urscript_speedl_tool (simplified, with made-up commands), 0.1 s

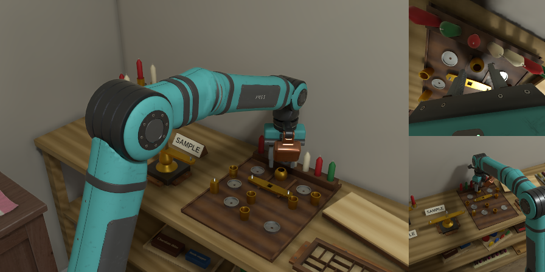R 213 718 1054, 0 100 0, 100 0 -7, 50. Camera 782, -1 51 86, 100 2 0

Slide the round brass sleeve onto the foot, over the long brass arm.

speedl(in_tool([0.001, -0.003, 0.070, 0.00, 0.00, 0.00]), a=5)
rq_move(139)
